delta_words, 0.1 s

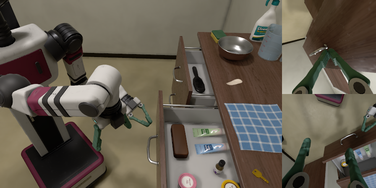R -81 535 357, 0 100 0, 73 0 68, 100. L 38 754 564, 72 35 -60, 69 -25 68, 0. Camera 855, 1 71 70, 100 -1 0

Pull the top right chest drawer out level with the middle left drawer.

R right 0 L right 1 near 1 tipaway 0 open 1
